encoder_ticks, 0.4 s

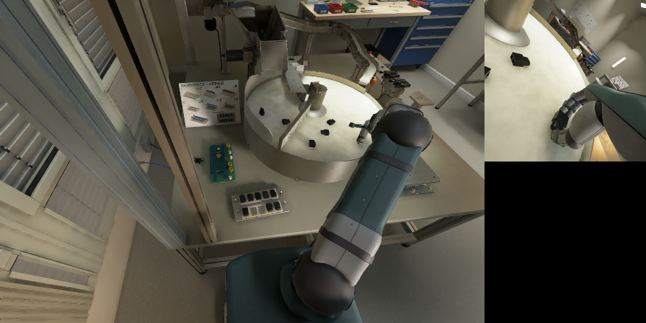R joints 40 53 74 12 -3, 629 -455 253, 4 -7 -100, 79 -61 7, 34, tips 15 23 124, 23 72 125, 6 72 125. Torso joints 723. Base. Camera 16 166 919, 62 -5 -79, -8 -100 0
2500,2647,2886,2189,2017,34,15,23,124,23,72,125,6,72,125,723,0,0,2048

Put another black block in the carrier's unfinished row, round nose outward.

2500,2621,2885,2217,2017,19,15,32,122,23,66,124,6,67,124,723,0,0,2048
